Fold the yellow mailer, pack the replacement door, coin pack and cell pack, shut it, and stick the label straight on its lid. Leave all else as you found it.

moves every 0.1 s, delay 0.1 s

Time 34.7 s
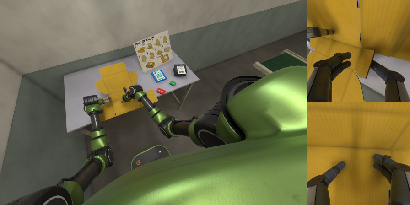C560 R443700374482591538586495551066t500460645i512543647m488543645e524650296 L401690362525577559412543480035t500526644i512474646m488474646e434650253

Lt500492499
Lt500492499i500507499m500507499
Lt500493498i500506499m500506499
Lt500494499
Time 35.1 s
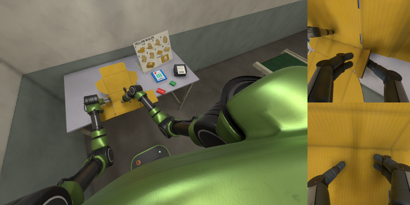C560 R443700374482591538586495551066t500460645i512543647m488543645e524649296 L401690362524577559412543480021t500519643i512481645m488481645e434650254

Lt500494499i500505500m500505500
hold
Lt500495499i500504500m500504500
Lt500495499i500504499m500504499
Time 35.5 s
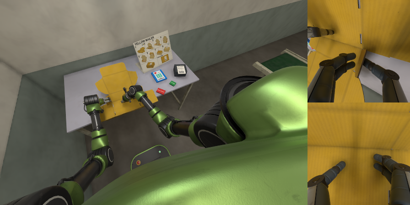C560 R443700374482591538586495551066t500460645i512543647m488543645e524649296 L401690362524577559412543480012t500514643i512486645m488486645e434650254

hold
Lt500496499i500503499m500503499
Lt500496499i500503500m500503500
hold
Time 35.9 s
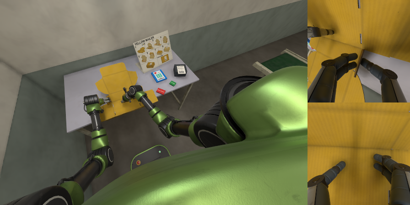C560 R443700374482591538586495551066t500460645i512543647m488543645e524649296 L401690362524577559412543480005t500511642i512489644m488489644e434650254

Lt500500501i500500501m500500501
Lt500499501m500501501
L502501499499498500500i500500501m500501500
L510503496494490500500t500497499i500501500m500502499
